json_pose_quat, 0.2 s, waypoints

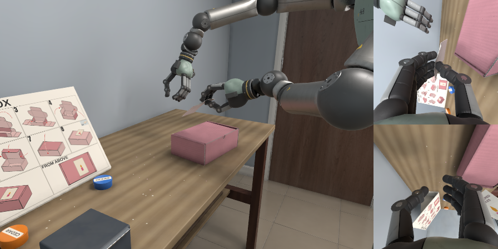R 736 -176 203, 27 32 -91, -94 30 -17, 30, tips 0 -24 145, 23 23 147, 0 23 146, -23 23 146. L 563 -26 225, 86 -37 -34, -32 12 -94, 0, tips 0 7 144, 23 -7 146, 0 -7 147, -23 -7 146. Base. Camera 420 866 423, 23 -93 -30, -97 -24 2
{"right": {"position": [0.736, -0.176, 0.203], "rotation": [0.206, -0.590, 0.779, 0.048], "gripper": 0.030, "thumb": [0.000, -0.024, 0.145], "index": [0.023, 0.023, 0.147], "middle": [0.000, 0.023, 0.146], "ring": [-0.023, 0.023, 0.146]}, "left": {"position": [0.563, -0.026, 0.225], "rotation": [0.312, -0.453, 0.682, -0.482], "gripper": 0.000, "thumb": [0.000, 0.007, 0.144], "index": [0.023, -0.007, 0.146], "middle": [0.000, -0.007, 0.147], "ring": [-0.023, -0.007, 0.146]}, "base": [0.000, 0.000, 0.000]}

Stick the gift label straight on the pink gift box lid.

{"right": {"middle": [0.000, 0.023, 0.147], "ring": [-0.023, 0.023, 0.147]}, "left": {"position": [0.568, -0.080, 0.210], "rotation": [0.308, -0.447, 0.686, -0.486], "thumb": [0.000, 0.006, 0.144], "index": [0.023, -0.006, 0.146], "middle": [0.000, -0.003, 0.145]}}
